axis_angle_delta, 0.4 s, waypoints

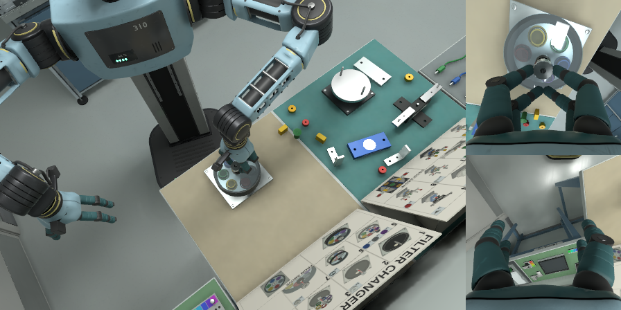R 527 -215 234, 0 0 -100, 0 100 0, 112, tips 19 -66 131, 19 66 131, -19 66 131, -19 -66 131. L 434 179 79, 0 0 -100, -82 -57 0, 24, tips 19 19 131, 19 -21 131, -19 -7 127, -19 7 127. Base. Camera 827 139 995, -41 3 -91, 28 96 -10

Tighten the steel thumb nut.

right position: 0.0 0.0 0.0
left position: 1.9 0.2 -0.1; rotation: 0.00 -0.01 -1.00 60.5; gripper: 0.8; thumb: 0.0 -0.8 -0.2; index: 0.0 1.2 -0.4; middle: 0.0 -0.2 0.0; ring: 0.0 0.2 0.1
base: 0.0 0.0 0.0
